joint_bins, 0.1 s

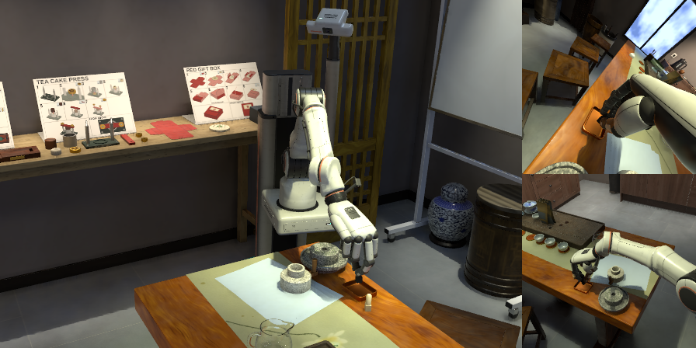R joints 10 28 82 22 44 -62, 788 -31 80, 7 3 -100, 94 34 8, 4, tips 22 53 177, 34 77 178, 9 78 178, -14 61 80, -31 59 72. Torso joints 272. Camera 2177 -654 926, -91 21 -36, 22 97 2

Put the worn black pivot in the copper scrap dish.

128 130 130 131 125 126 0 128 128 128 128 128 128 128 128 128 128 128 128 128 128 128 128
